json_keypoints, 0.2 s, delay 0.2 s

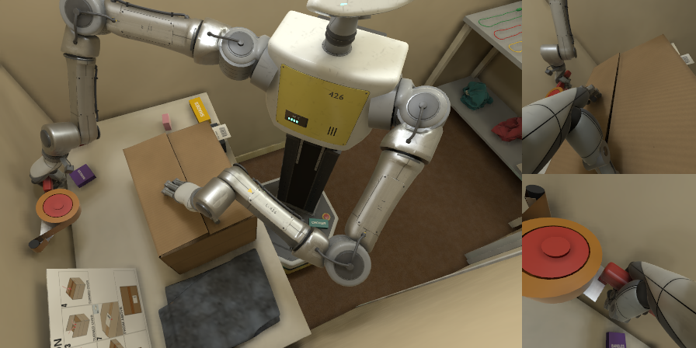R 523 -703 994, -1 0 -100, 72 -69 -1, 0, tips 23 64 115, 22 43 75, 6 41 70, -10 39 66. L 409 -246 1041, 0 -1 -100, 16 99 -1, 104, tips 6 39 115, 24 -143 112, 6 -143 113, -11 -143 108. Base. Camera 671 67 1886, -46 -18 -87, -41 91 2
{"right": {"points": [524.9, -702.6, 1113.8, 516.1, -695.8, 993.9, 530.6, -709.6, 993.7], "thumb": [22.6, 64.4, 114.8], "index": [22.2, 43.3, 74.6], "middle": [6.3, 40.7, 69.7], "ring": [-10.3, 38.6, 65.5]}, "left": {"points": [409.4, -244.7, 1161.5, 419.3, -184.9, 1040.8, 399.4, -307.0, 1042.1], "thumb": [5.7, 39.4, 114.5], "index": [24.5, -142.9, 111.6], "middle": [6.1, -142.6, 112.7], "ring": [-11.4, -143.1, 108.1]}, "base": [0.0, 0.0, 0.000]}

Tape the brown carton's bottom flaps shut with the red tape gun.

{"right": {"points": [524.1, -703.9, 1118.3, 515.3, -695.5, 998.5, 530.0, -709.5, 998.2], "thumb": [23.7, 68.9, 111.9], "index": [22.2, 48.3, 58.6], "middle": [5.4, 50.7, 66.7], "ring": [-11.0, 44.9, 53.9]}, "left": {"points": [410.5, -245.9, 1158.0, 420.5, -185.3, 1037.7, 400.4, -307.4, 1038.3], "thumb": [5.7, 37.5, 116.4], "index": [24.2, -142.5, 111.9], "middle": [6.9, -140.9, 113.7], "ring": [-11.3, -142.7, 108.6]}, "base": [-0.1, 0.1, 0.000]}
